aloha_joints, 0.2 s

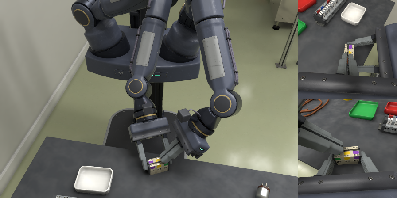R joints 114 -83 124 95 154 27 67, 599 100 22, 76 32 -57, 39 -92 0, 60. L joints -19 55 -43 84 71 60 61, 601 123 56, 26 -63 -73, -92 -39 0, 3. Torso joints 509. Camera 1098 126 734, -73 -7 -68, -10 99 0
[-0.339, 0.954, -0.748, 1.459, 1.234, 1.042, 1.061, 0.03, 1.983, -1.455, 2.161, 1.667, 2.685, 0.475, 1.167, 0.54, 0.509]

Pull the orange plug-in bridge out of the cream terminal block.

[-0.340, 0.951, -0.749, 1.461, 1.233, 1.041, 1.061, 0.00, 1.990, -1.457, 2.170, 1.663, 2.698, 0.474, 1.148, 0.45, 0.509]
